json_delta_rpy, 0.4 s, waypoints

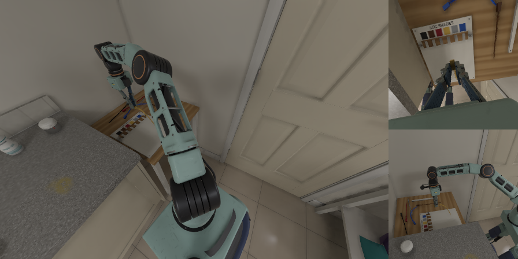R 640 -177 208, -6 -2 -100, 25 -97 0, 13. Base. Camera -31 75 692, 41 -51 -76, -78 -63 0

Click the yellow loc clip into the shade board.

{"arm": {"position": {"x": 32.6, "y": 11.5, "z": -112.3}, "rotation": {"roll": 2.2, "pitch": -8.2, "yaw": -4.1}, "grip": 0.00}}
